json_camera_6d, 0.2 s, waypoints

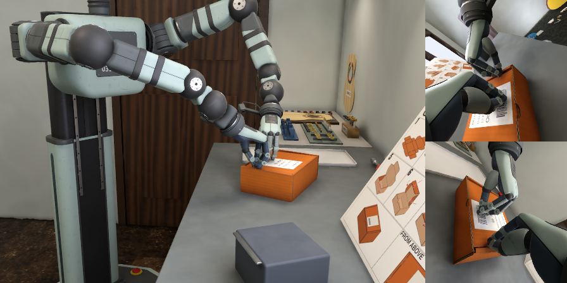R 108 55 1042, 12 93 34, 95 -21 24, 0, tips 11 38 104, 14 43 105, 4 40 102, -11 42 102. L 140 41 1107, -8 99 11, 5 -11 99, 0, tips 12 -41 102, 19 -41 105, 4 -40 104, -11 -42 102. Base. Camera 390, 1 -97 -25
{"right": {"position": [0.108, 0.055, 1.042], "rotation": [-0.299, -0.294, 0.908, 0.946, -0.215, 0.242], "gripper": 0.000, "thumb": [0.011, 0.038, 0.104], "index": [0.014, 0.043, 0.105], "middle": [0.004, 0.040, 0.102], "ring": [-0.011, 0.042, 0.102]}, "left": {"position": [0.140, 0.041, 1.107], "rotation": [-0.995, -0.087, 0.040, 0.050, -0.106, 0.993], "gripper": 0.000, "thumb": [0.012, -0.041, 0.102], "index": [0.019, -0.041, 0.105], "middle": [0.004, -0.040, 0.104], "ring": [-0.011, -0.042, 0.102]}, "base": [0.000, 0.000, 0.000]}

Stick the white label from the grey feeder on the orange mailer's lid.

{"right": {"position": [0.103, 0.066, 1.043], "rotation": [-0.295, -0.302, 0.907, 0.949, -0.204, 0.241], "gripper": 0.000, "thumb": [0.014, 0.056, 0.096], "index": [0.016, 0.030, 0.101], "middle": [0.004, 0.038, 0.103], "ring": [-0.011, 0.043, 0.102]}, "left": {"position": [0.128, 0.041, 1.114], "rotation": [-0.994, -0.103, 0.045, 0.056, -0.109, 0.992], "gripper": 0.000, "thumb": [0.015, -0.055, 0.095], "index": [0.016, -0.030, 0.100], "middle": [0.004, -0.037, 0.102], "ring": [-0.011, -0.042, 0.102]}, "base": [0.000, 0.000, 0.000]}
